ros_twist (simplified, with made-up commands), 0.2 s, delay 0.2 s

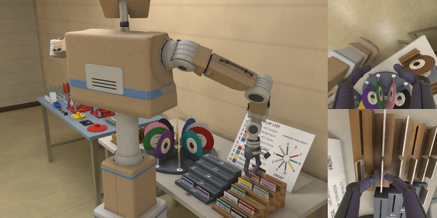R 316 -460 126, 5 -2 -100, -94 34 -5, 8, tips 0 -13 146, 0 12 147. L 267 416 310, -5 -3 -100, 82 58 -6, 52, tips 0 34 146, 0 -34 146. Base. Camera -1020 -877 880, 79 53 -31, 55 -83 -1

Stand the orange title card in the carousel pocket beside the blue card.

right_twist: {linear: {x: 0.003, y: 0.000, z: -0.001}, angular: {x: 0.00, y: 0.00, z: 0.00}}
right_gripper: {position: 0.000}
right_thumb: {thumb_x: 0.000, thumb_y: 0.013, thumb_z: 0.000}
right_index: {index_x: 0.000, index_y: -0.015, index_z: 0.000}
left_twist: {linear: {x: 0.000, y: 0.000, z: 0.000}, angular: {x: 0.00, y: 0.00, z: 0.00}}
left_gripper: {position: 0.052}
left_thumb: {thumb_x: 0.000, thumb_y: 0.000, thumb_z: 0.000}
left_index: {index_x: 0.000, index_y: 0.000, index_z: 0.000}
cmd_vel: {linear: {x: 0.000, y: 0.000}, angular: {z: 0.00}}
